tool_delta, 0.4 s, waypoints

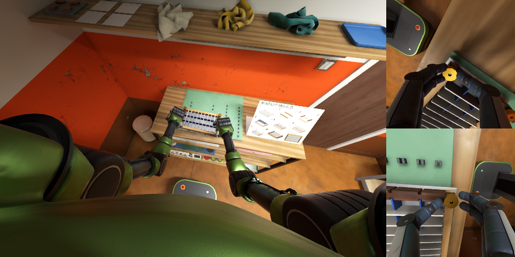R 186 904 433, 0 100 -9, -4 -9 -100, 31, tips 0 -25 145, 12 23 146, -12 24 147. L -113 907 505, 3 100 -9, -30 9 95, 16, tips 0 18 145, 12 -14 146, -12 -15 147. Base. Camera 1789, 0 89 46, 100 0 0

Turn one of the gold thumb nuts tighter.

R500500500500500500501t500499500i500500500m500500500 L496501499499503543485t500476489i500520491m500520492 B500500500
